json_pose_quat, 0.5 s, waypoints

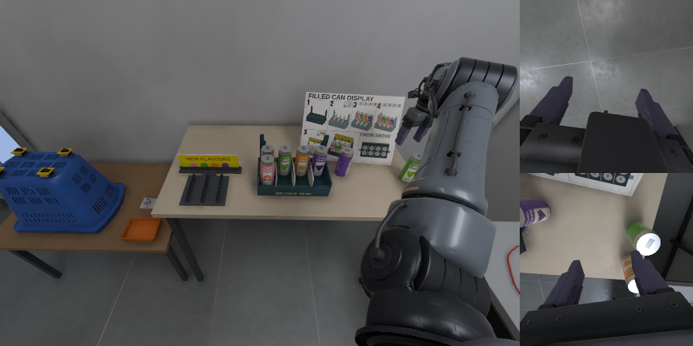R -94 -897 1022, 0 0 -100, -83 -56 0, 68. L 586 153 746, 0 0 -100, 0 -100 0, 94. Base. Head -70 45. Camera 188 -76 1523, 24 -67 -71, -94 -34 0
{"right": {"position": [-0.094, -0.897, 1.022], "rotation": [0.001, -0.884, 0.468, -0.001], "gripper": 0.068}, "left": {"position": [0.586, 0.153, 0.746], "rotation": [0.000, -1.000, 0.000, 0.000], "gripper": 0.094}, "base": [0.000, 0.000, 0.000], "head": [-1.227, 0.784]}

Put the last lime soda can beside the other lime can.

{"right": {"position": [-0.096, -0.898, 1.022], "rotation": [0.000, -0.883, 0.469, -0.001]}, "left": {"position": [0.584, 0.153, 0.746]}, "base": [-0.072, -0.025, 0.000]}
